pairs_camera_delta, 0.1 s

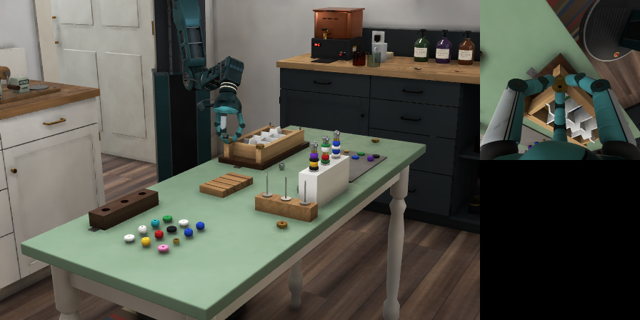R -41 -75 2097, 2 95 30, 27 -30 92, 20, tips 0 -18 151, 16 9 151, -16 9 152. Base. Camera 644, -2 -95 -30

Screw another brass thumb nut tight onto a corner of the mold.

position x=+0 y=+0 z=-1 rotation rx=+0.4 ry=+24.8 rz=+7.9 grip=-15 thumb thumb_x=+0 thumb_y=+9 thumb_z=-4 index index_x=-11 index_y=-6 index_z=-5 middle middle_x=+12 middle_y=-8 middle_z=-6
